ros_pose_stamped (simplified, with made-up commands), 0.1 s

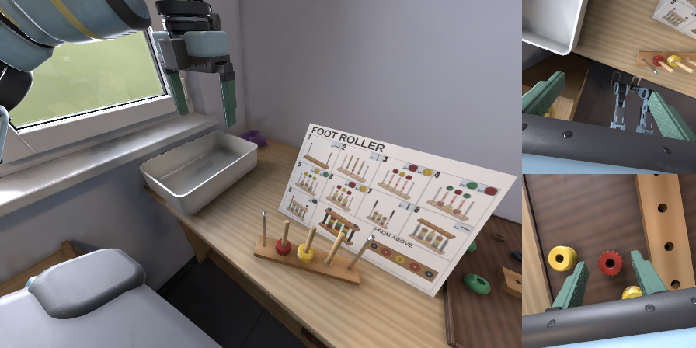R 530 -515 832, 6 43 -90, 99 -14 0, 56. L 459 295 1117, 0 0 -100, 0 -100 0, 110. Base. Head 28 39. Camera 216 41 1235, 68 37 -63, 48 -88 0
right_pose: {position: {x: 0.5299, y: -0.5151, z: 0.8323}, orientation: {x: -0.737, y: -0.638, z: -0.167, w: 0.146}}
right_gripper: {position: 0.0564}
left_pose: {position: {x: 0.4586, y: 0.2954, z: 1.1166}, orientation: {x: -1.000, y: -0.001, z: 0.000, w: 0.000}}
left_gripper: {position: 0.1100}
base: {forward: 0.0000, left: 0.0000, turn_left: 0.000}
head: {pan: 0.496, tilt: 0.679}

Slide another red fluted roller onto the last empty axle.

right_pose: {position: {x: 0.5301, y: -0.5144, z: 0.8319}, orientation: {x: -0.739, y: -0.636, z: -0.167, w: 0.143}}
left_pose: {position: {x: 0.4585, y: 0.2954, z: 1.1167}, orientation: {x: -1.000, y: -0.001, z: 0.000, w: 0.000}}
